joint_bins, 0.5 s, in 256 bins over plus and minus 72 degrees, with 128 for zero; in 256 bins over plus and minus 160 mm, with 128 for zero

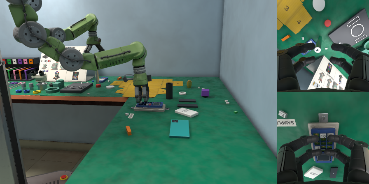R joints -2 11 28 60 138 116 83, 574 -189 37, 7 -5 -100, 49 87 -1, 18, tips 18 -16 131, 18 18 132, -18 10 130, -18 -10 130. L joints 33 -11 83 41 61 -148 48, 449 432 200, 0 0 -100, -94 -35 0, 34, tips 18 25 130, 18 -25 131, -18 -25 130, -18 25 131. Torso joints 713. Base. Camera 191 -1222 398, 32 91 -27, 94 -34 -3

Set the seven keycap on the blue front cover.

136 100 143 154 112 151 146 29 128 129 127 128 125 127 128 131 129 128 124 129 128 128 128 128 128 128 128 69 128 128 128 128 128 128 128 128 128 128 128 128 128 128 128 128
